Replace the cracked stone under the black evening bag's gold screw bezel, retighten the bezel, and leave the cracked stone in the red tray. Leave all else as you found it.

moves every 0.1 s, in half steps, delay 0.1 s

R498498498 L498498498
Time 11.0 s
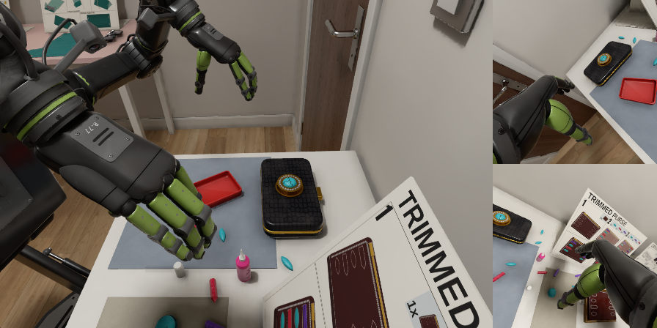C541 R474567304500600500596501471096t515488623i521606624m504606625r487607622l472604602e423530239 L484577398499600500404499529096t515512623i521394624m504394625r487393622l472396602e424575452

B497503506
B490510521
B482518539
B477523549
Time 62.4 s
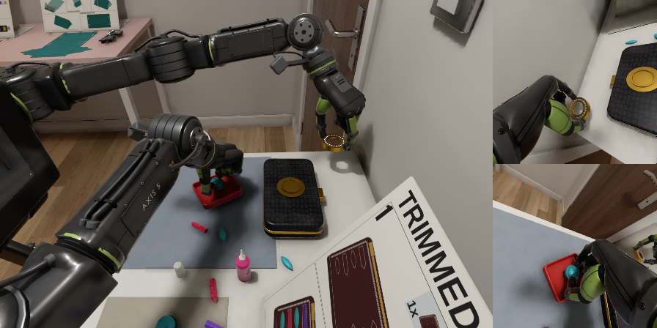C541 R480612365500600500541500591014t517524607i518562608m506544566r490542559l479541553e443570271 L543598379500600500431500573028t514483624i515424625m507454563r490457556l478458551e455562412

hold
hold
R498500502
R498504504
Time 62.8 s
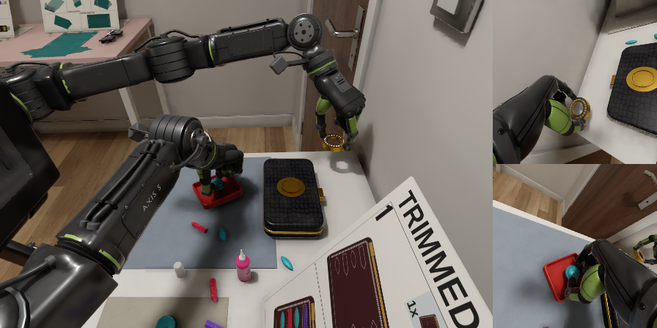C541 R480612365500600500541500591014t517524607i518562608m506544567r490541560l478540554e443570271 L543598379500600500431500573028t514483624i515424625m507454563r490457556l478458551e455562412

R500508502
R500508500
R498508498
R498508498
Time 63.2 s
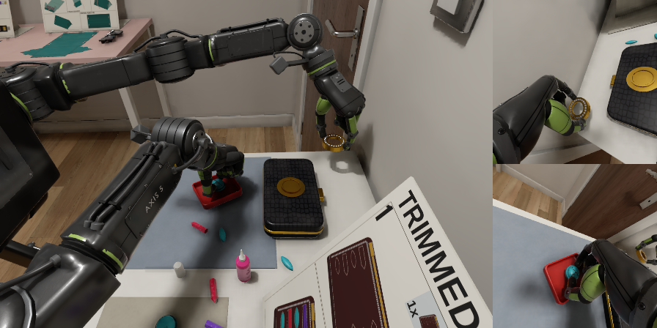C541 R480614365499600500541500591014t517524607i518562608m506544567r490541560l478540554e443571272 L543598379500600500431500573028t514483624i515424625m507454563r490457556l478458551e455562412

R498508498
R498508500
R498508500
R498506498
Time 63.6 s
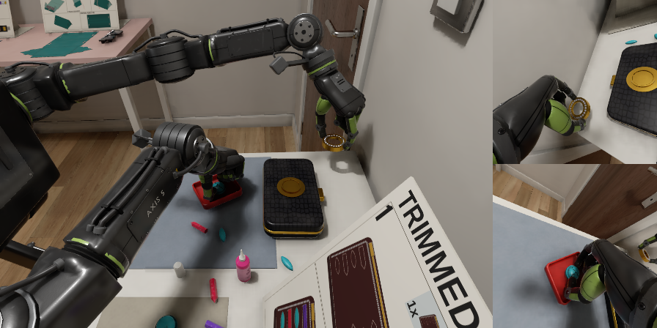C541 R480617365500600500541500591014t517524607i518562608m506544567r490541560l478540554e443572272 L543598379500600500431500573028t514483624i515424625m507454563r490457556l478458551e455562412

R496504498
R498498498
hold
hold
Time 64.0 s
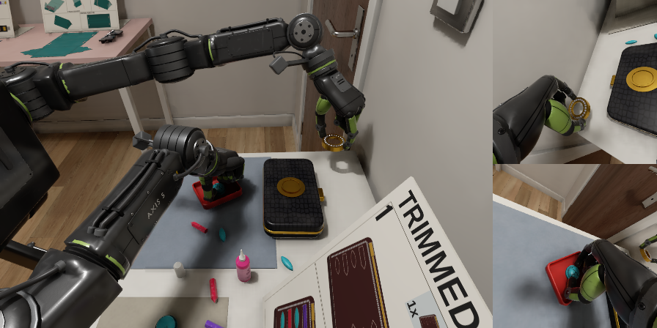C541 R480617365500600500541500591014t517524607i518561608m506544567r490541560l478540554e443572272 L543598379500600500431500573028t514483624i515424625m507454563r490457556l478458551e455562412

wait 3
Rt499502499
Rt499501499i500499499
R496498498500498500500t500499500i500501500
Rt500497500i500502500 Lt502487498
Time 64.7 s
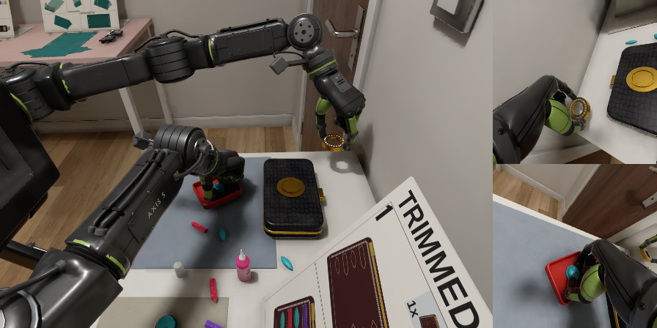C541 R480617365500600500541500591014t517524607i518562608m506544567r490541560l478540554e443572272 L543598379500600500431500573028t514483624i515424625m507454563r490457556l478458551e455562412

Ri500503500
Rt500501500i499504500m500500501r500500501
Ri499504500l500500501
Ri499503500m500500501
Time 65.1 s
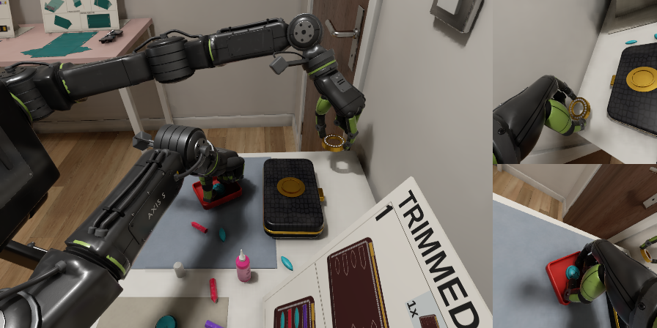C541 R480617365499600500541500591017t517522607i518565608m506544567r490541560l478540554e443573272 L543598379500600500431500573029t515483624i515424625m507454563r490457556l478458551e455562412

R498494500t501502500i500502500m500499503r500500502l501499502
R498488500m500499504l501499503
R498480500t500501500r500500502
R497474494t499495500i499506500m500500503r500500502
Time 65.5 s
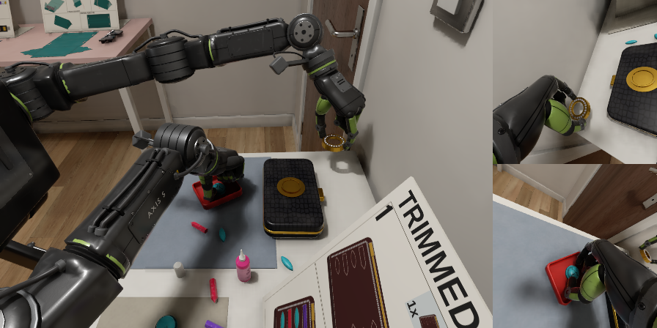C541 R480616365499600500540500591016t517525607i517568608m506543570r490541562l479539557e443572272 L543598379500600500431500573029t515483624i515424625m507454563r490457556l478458551e455562412

R491460469500508498500t499493501i499507500r500500502l500500502
R487450440500518498500t499494500
R481462417500522500500m500500501r500499501
R478482405500522502500t500499499r500499501e471488416
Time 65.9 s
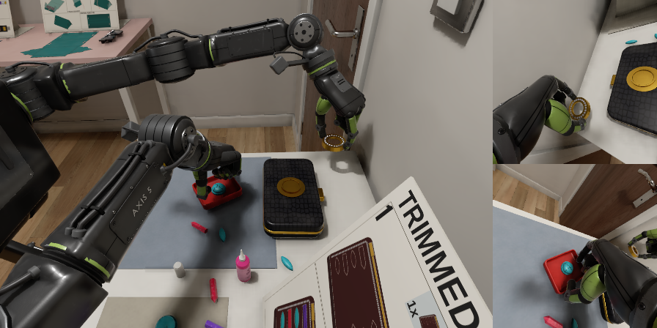C541 R479609359500600500546500589025t516519607i516574608m506543573r490541565l479539559e441568266 L543598379500600500431500573029t515483624i515424625m507454563r490457556l478458551e455562412

R479496403500522500500e463490413
R479500403500522500500r500500501
R479500403500520502500
R479500401500520502500
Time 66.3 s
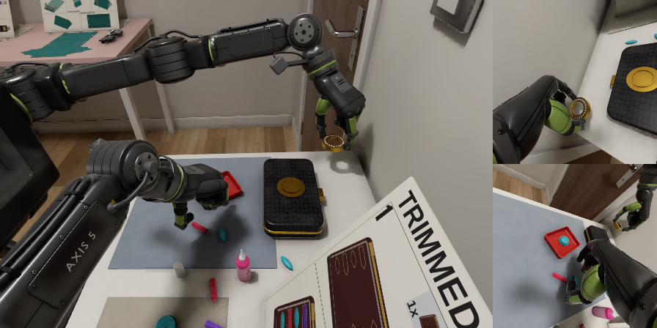C541 R474607338501600500561499579026t516518606i516575608m506543574r490540566l479539559e433566247 L543598379500600500431500573029t515483624i515424625m507454563r490457556l478458551e455562411

R479502403500522500500
R477504403498522500500
R477504403498520502500e435498436
R478506405500520502500
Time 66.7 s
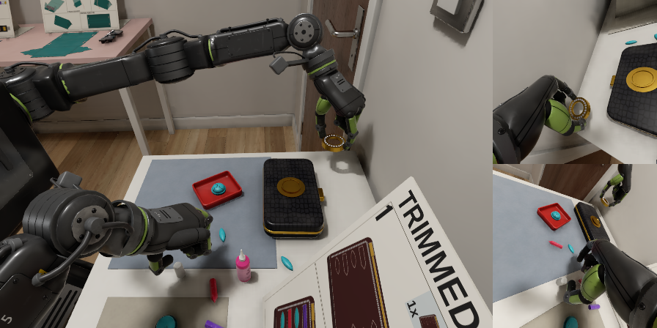C541 R470608317500600500573499568026t516518606i516575608m506543574r490540566l479539560e420567230 L543598379500600500431500573029t515483624i515424625m507454563r490457556l478458551e455562411

R482510413500520500500
R484516426500518500500
R489520451500514500500 Lt500487498
R493520475498508502500
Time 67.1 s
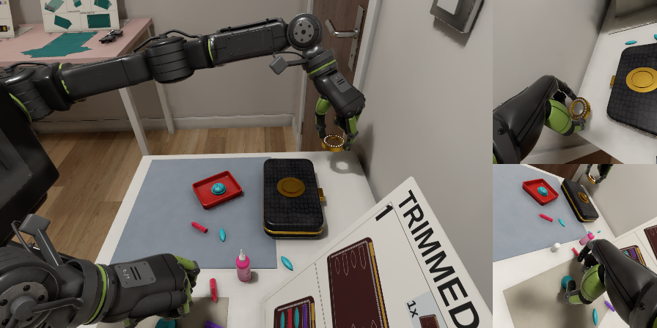C541 R466610298500600501582499557026t516518606i516575608m506543574r490540566l479539560e405569218 L543598378500600500431500573029t515483624i515424625m507454563r490457556l478458551e455562411

R497512492
R498504500500502500500
hold
hold
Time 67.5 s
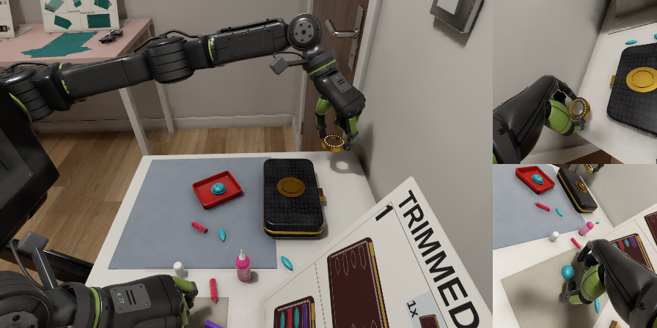C541 R465613294500600500585500553026t516518606i516575608m506543574r490540566l479539560e403570217 L543598379500600500431500572028t514483624i515424625m507454563r490457556l478458551e455562411

hold
hold
R500498502
R502498502
R500498502
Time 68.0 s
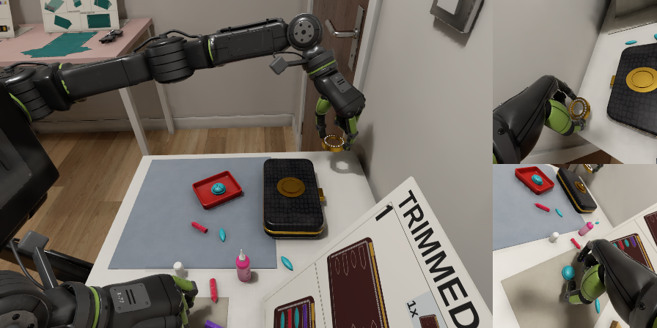C541 R465613294500600500585500553026t516518606i516575608m506543574r490540566l479539560e403570217 L543598378500600500431500573028t514483624i515424625m507454563r490457556l478458551e455562411

hold
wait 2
R500500502
R500504502
R502508502
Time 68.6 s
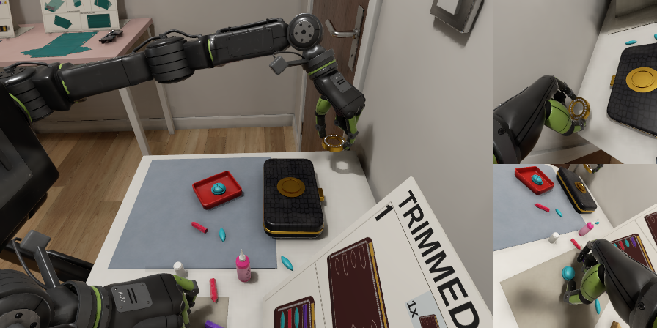C541 R466614295500600500585500553026t516518606i516575608m506543574r490540566l479539560e403570217 L543598378500600500431500573028t514483624i515424625m507454563r490457556l478458551e455562411

R502508502
R502508502
R500510502
R498510500
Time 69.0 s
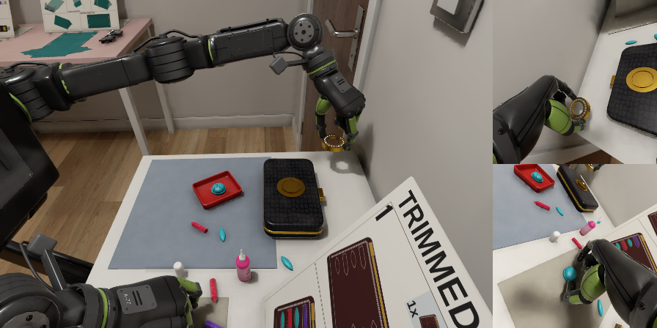C541 R466616295500600500585500553026t516518606i516575608m506543574r490540566l479539560e404571217 L543598378500600500431500573028t514483624i515424625m507454563r490457556l478458551e455562411

R498508500
R498508500
R498510502
R498508500
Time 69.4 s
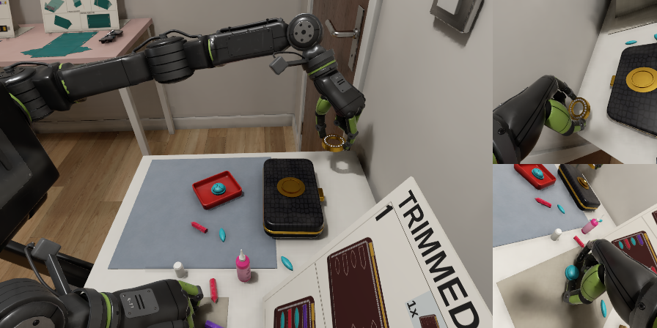C541 R466618295500600500585500553026t516518606i516575608m506543574r490540566l479539560e404572217 L543598378500600500431500573028t514483624i515424625m507454563r490457556l478458551e455562411

R498506500
R498504500
R498504502
R498504502i500501500
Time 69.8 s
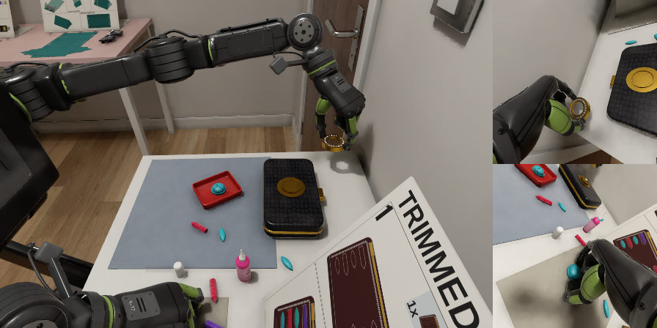C541 R466620295500600500585500553026t516518606i516575607m506543574r490540566l479539560e403573217 L543598378500600500431500573028t514483624i515424625m507454563r490457556l478458551e455562411

R498498500
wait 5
R498496502
R498494502t500506500i500495501
R498494502500498500500t501512500i501488500
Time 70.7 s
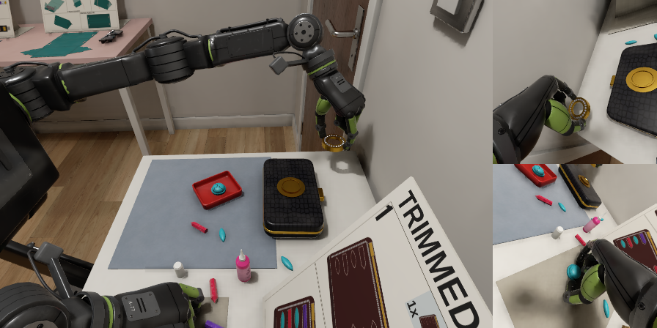C541 R466620295500600500585500553026t516518606i516575607m506543574r490540566l479539560e403573217 L543598378500600500431500573028t514483624i515424625m507454563r490457556l478458551e455562411

R498496500500496500500i501488500
Ri501495500
R498500500500502500500t500496499i501498499
Rt500497498i501496497m500500498r500500498l500500498
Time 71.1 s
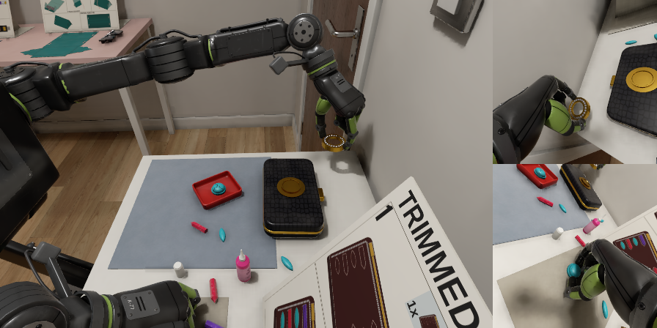C541 R466619295500600500584500555015t517526608i517568609m506543574r490540566l479539560e403573217 L543598378500600500431500573028t514483624i515424625m507454563r490457556l478458551e455562411

R498500502500498500500t499498498m500500497r500500497l501500497
Rm500500497
Rt500504499i500496499m500500497r500500497l501501497
Rm500500497r500500497
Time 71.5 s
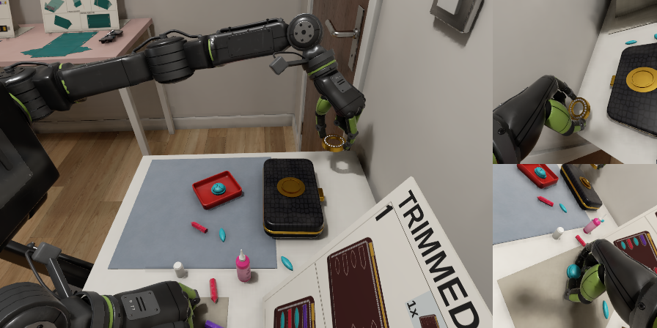C541 R466619295500600501584500555017t516523606i518565607m506543571r490540563l479539557e403573217 L543598378500600500431500573028t514483624i515424625m507454563r490457556l478458551e455562411

Rm500500497l500500498
Rt500500499i501497499m500500497r500500497l500500498
R500492500m500501498r500501498l500501499
R500482504r500501499
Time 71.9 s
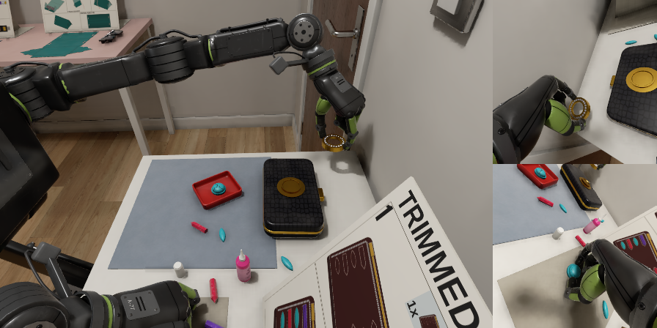C541 R466619295500600501584500555016t517524607i517566608m506543568r490540560l479540554e403573217 L543598378500600500431500573028t514483624i515424625m507454563r490457556l478458551e455562411

R502452518m500500501r500501501
R508426539
R515430566
R520454587
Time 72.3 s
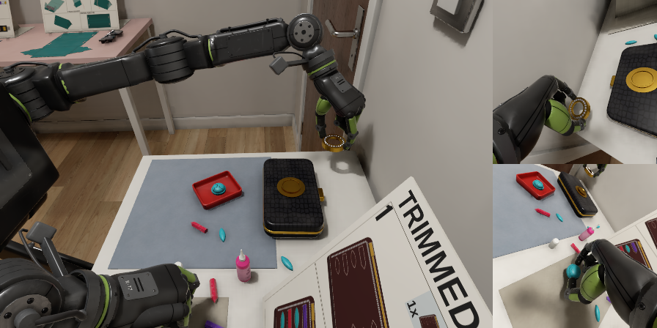C541 R467610299500600501584500555017t517523606i518565607m506544567r490541560l479541554e408569220 L543598378500600500431500573028t514483624i515424625m507454563r490457556l478458551e455562411

R529474598498502500500e582478574
R535484599e577476581
R544490591
R557490587
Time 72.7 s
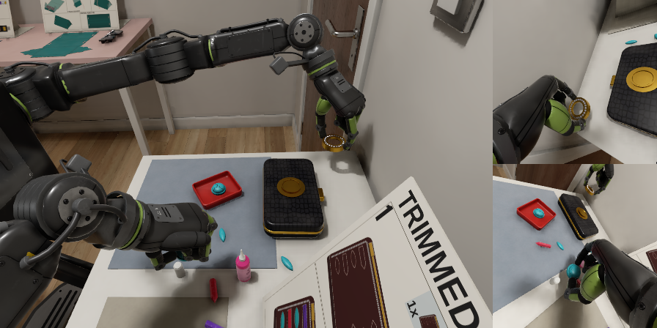C541 R474604319499600500584501554016t517523606i518565607m506544568r490541560l479541554e425564235 L543598379500600500431500572028t514483624i515424625m507454563r490457556l478458551e455562411

R567492580t500502500i500496499r500500499
R575492569m500501499
R582492561t500503499m500501498r499501498l500500499
R586492558i501495498m500500497l500501498
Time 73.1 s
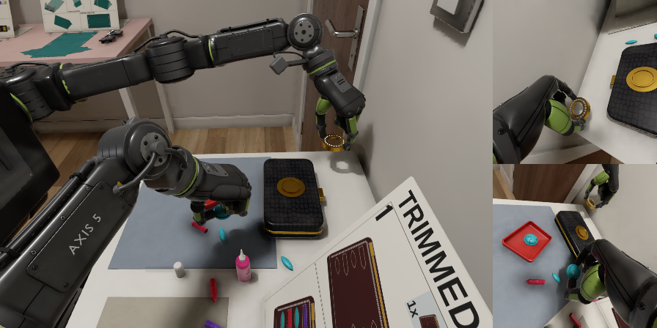C541 R488602337499600499584501554016t517523607i518565608m506544567r490541560l479541554e437563254 L543598379500600500431500573028t514483624i515424625m507454563r490457556l478458551e455562411

R588494556m500500497r500501498e526496593
R586496556r500501498l500501498
R579504551m500501498r500501498
R568516542
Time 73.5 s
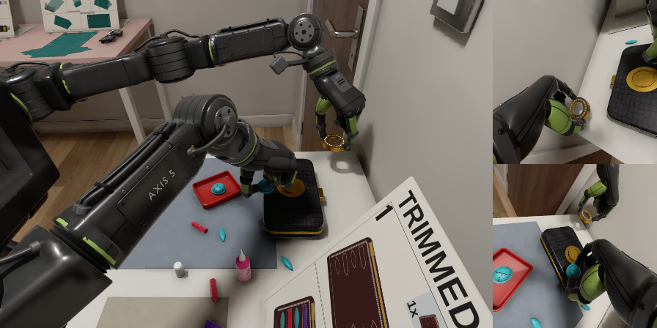C541 R508601350499600499584501554016t518524607i518566608m506544564r490542557l478542552e443562275 L543598379500600500431500573028t514483624i515424625m507454563r490457556l478458551e455562412

R544522523
R521522508
R508514499t499502499
Rt498500499i500496498m500499501r500500501l501499501
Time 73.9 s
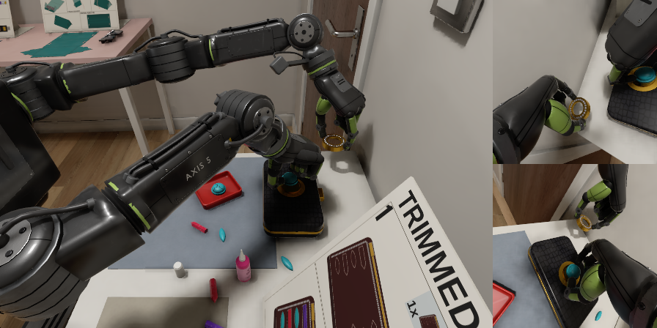C541 R518606357499600499584501554017t518524607i518566608m506545563r490543556l478542551e444565290 L543598379500600500431500572028t514483624i515424625m507454563r490457556l478458551e455562412

Rm500499503r500499502l501499502
Rt499500499i501497499m500499504r500499503l501499503
Rl500499502
hold
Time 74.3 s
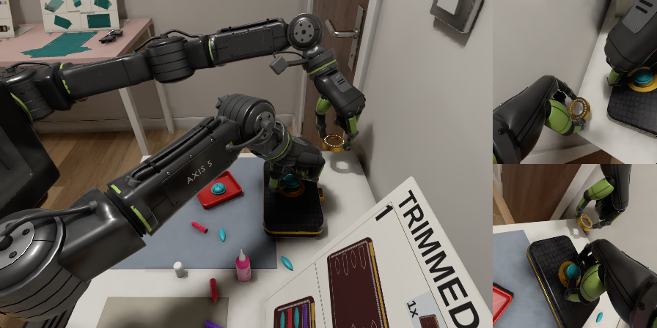C541 R518607357500600499584500554017t516523607i517565608m506544565r490542558l479541553e444566290 L543598379500600500431500573028t514483624i515424625m507454563r490457556l478458551e455562412

R496496496
hold
hold
hold
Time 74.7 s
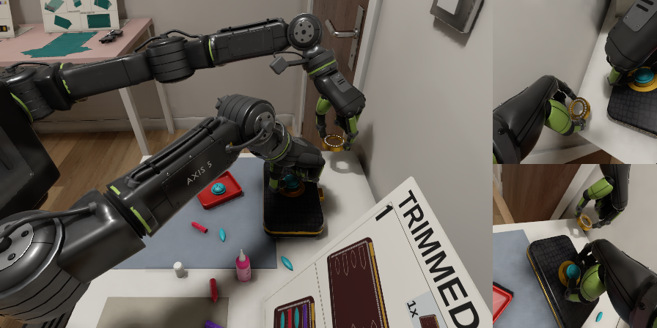C541 R518607357500600500584500554017t516523607i518565608m506544567r490542559l478540554e444566289 L543598379500600500431500573028t514483624i515424625m507454563r490457556l478458551e455562412

R496498498
R498502496
R499504494
R498504496
R496502498
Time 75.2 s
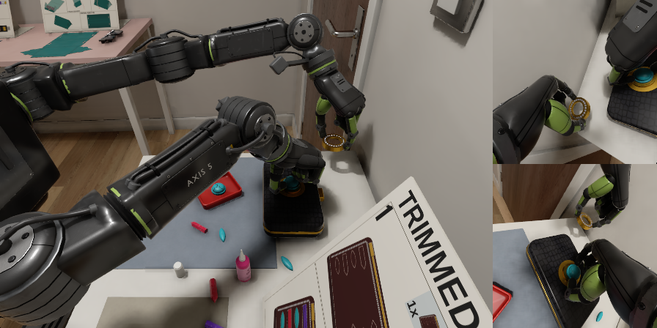C541 R518607356500600500584500554017t516523607i518565608m506544567r490542559l478540554e444566289 L543598379500600500431500573028t514483624i515424625m507454563r490457556l478458551e455562412

R496502500
R498504500
R498504498
R496504498
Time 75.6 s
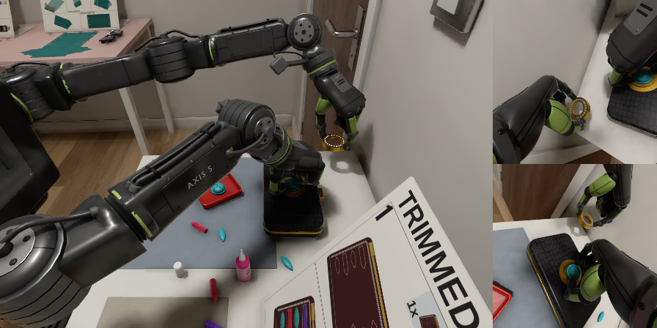C541 R518608356500600500584500554017t516523607i518565608m506544567r490542559l478540554e444567289 L543598379500600500431500573028t514483624i515424625m507454563r490457556l478458551e455562412

R496506498
R498496498
R498496498
hold
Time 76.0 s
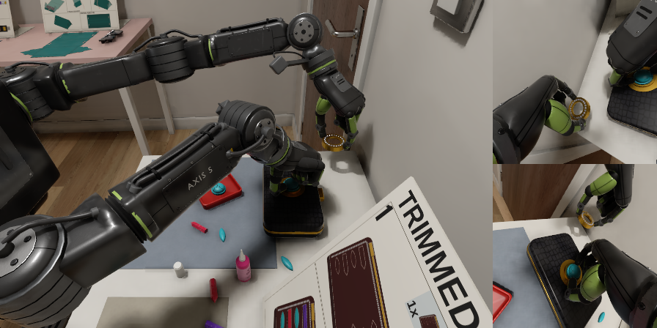C541 R518609356500600500584500554017t516523606i518565608m506544567r490542559l478540554e444567289 L543598379500600500431500572028t514483624i515424625m507454563r490457556l478458551e455562412

R496498498
Rt501501499
hold
Rt500501500i500498499
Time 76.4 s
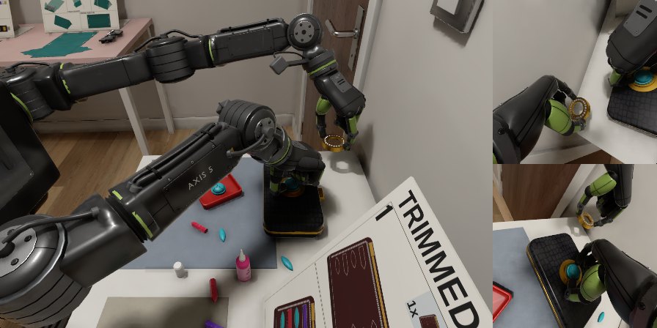C541 R518609356500600500584500554017t516523606i518565608m506544567r490542559l478540554e444567289 L543598379500600500431500573028t514483624i515424625m507454563r490457556l478458551e455562412

Rt499500500i500499500
R496498498500498500500t499498500i500502500
Rt499495500i500504500
Ri500504500
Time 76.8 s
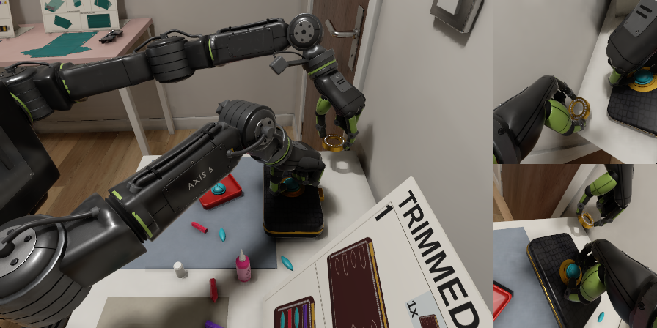C541 R518609356500600499584500555017t516523606i518565608m506544567r490542559l478540554e444567289 L543598379500600500431500573028t514483624i515424625m507454563r490457556l478458551e455562412

Rt500500501i500504500
Rt500502500
R498494500i499503500m500500502r500499502l500500501 L496494498500496500500
R498490500m500500504r500500502l501499503 L494488497500488500500
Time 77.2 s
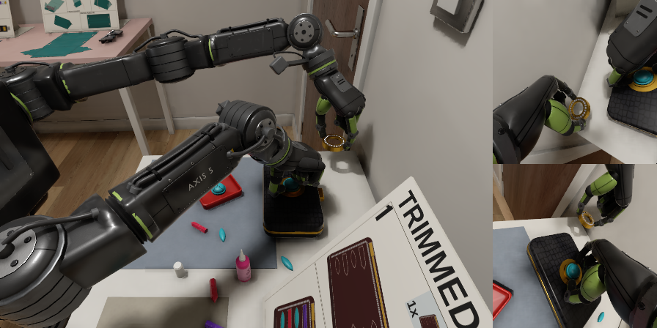C541 R518609356500600499584500555022t516520607i518570608m506544567r490542559l478540554e444567289 L543598379500600500431500573028t514483624i515424625m507454563r490457556l478458551e455562412

R496482500t500496500i499505500m500500505r500500502l501498503 L492480495500480500500
R496476498m500500505r500500502l501499503 L487474490500470500500
R494472495t499492505i498510507r500500502l500500502e498482500 L483472486500464500500
R493472493t499490513i498517517r500500502l500500502e498478498 L480476484500464500500
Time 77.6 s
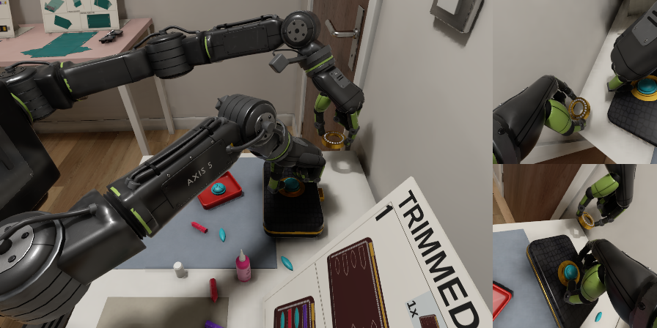C541 R518606356500600499584500555026t516518607i517575608m506544572r490541562l479539557e444565289 L542595378500600500421500561028t514483624i515424625m507454563r490457556l478458551e454561417

R491474489t500480516i499528513m500500501r500500502 L478482481500464500500
R488480483t498476511i500521506l500500501 L478486479500462500500
R484484478t503481504r500499501 L478486477498462500500
R483488476t500492500r500499501 L476488477498464500500
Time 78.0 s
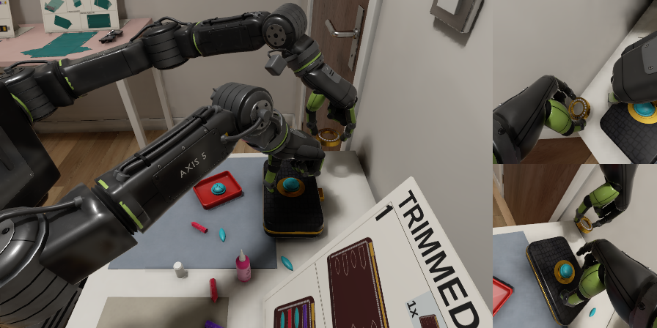C541 R517601354500600499584500555061t515498624i515604624m506544574r490541565l479539559e444562286 L538591375501600500407500537028t514483624i515424625m507454563r490457556l478458551e451557423

R483490476t500497499 L474490477500464502500e499478494
R483492476 L474490477500462502500e499476488
R481494474r500500501 L476492477500462500500
R481496474 L476494477500464500500
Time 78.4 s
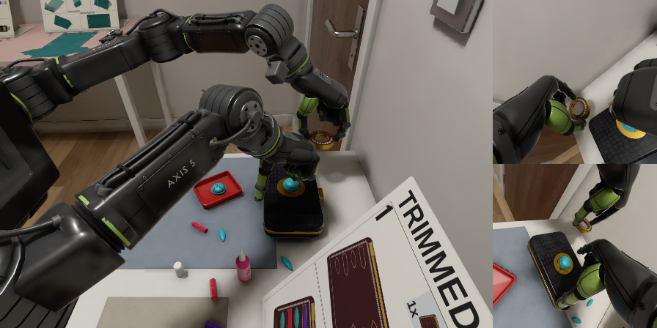C541 R514599350500600500584500555071t515489623i515606624m506544574r490540565l478539559e443561279 L533590370500600500400500510028t514483624i515424625m507454563r490457556l478458551e451553422

R481496476 L474494477500464502500
R481496476 L474494477500462502500
R483498476502502500500 L476496477500462500500
R483498476 L476498477500464500500
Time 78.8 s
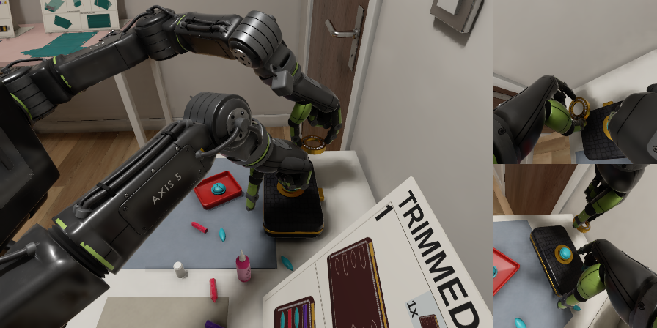C541 R510599344500600499584500555072t515488623i515606624m506544574r490540566l479539559e442561271 L528589365500600500402500481028t514483624i515424625m507454563r490457556l478458551e451550418

R483500476 L476500477500464500500
R483500476 L474502477500464500500e506488460
R481502476 L476504477500462502500
R481502476 L476506479500462502500
